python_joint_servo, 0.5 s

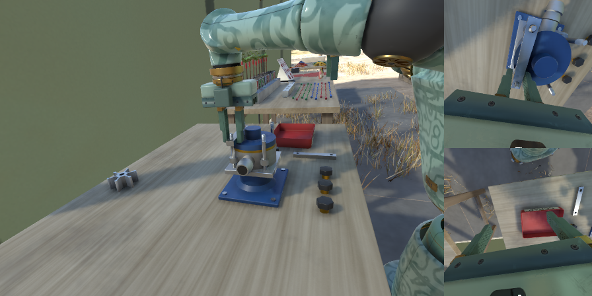R joints 146 58 -93 123 -103 130 -159, 399 -244 214, 0 0 -100, 0 100 0, 110. L joints 130 25 -107 63 -106 113 -97, 653 205 141, 0 0 -100, -100 9 0, 23. Torso joints 166. Base. Camera 517 686 309, 30 -88 -36, -95 -28 -11
right.servo_j([2.554, 1.017, -1.622, 2.149, -1.795, 2.272, -2.769])
right.gripper.move(0.110)
left.servo_j([2.265, 0.439, -1.875, 1.101, -1.845, 1.974, -1.694])
left.gripper.move(0.023)
torso.move(0.166)
base.move(0.000, 0.000, 0.000)

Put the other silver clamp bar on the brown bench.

right.servo_j([2.554, 1.019, -1.622, 2.150, -1.795, 2.272, -2.769])
left.servo_j([2.305, 0.414, -1.891, 1.050, -1.837, 2.026, -1.745])
left.gripper.move(0.000)
